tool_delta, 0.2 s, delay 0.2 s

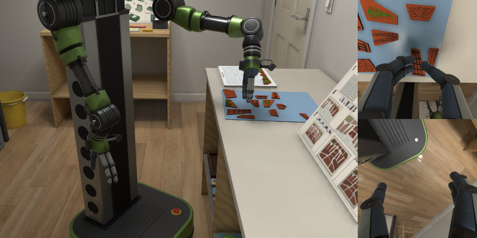R -264 696 1005, 5 99 -14, 64 -14 -76, 126, tips 0 -75 146, 12 74 147, -12 74 147. L 258 459 1155, 0 100 2, -10 2 -100, 12, tips 0 15 146, 12 -13 146, -12 -14 147. Base. Camera 1347, 0 43 90, 100 -1 0

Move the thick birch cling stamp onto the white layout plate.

R500500500i500500500m500500500 L497543525499500500501t500500500i500500500m500500500 B500500500
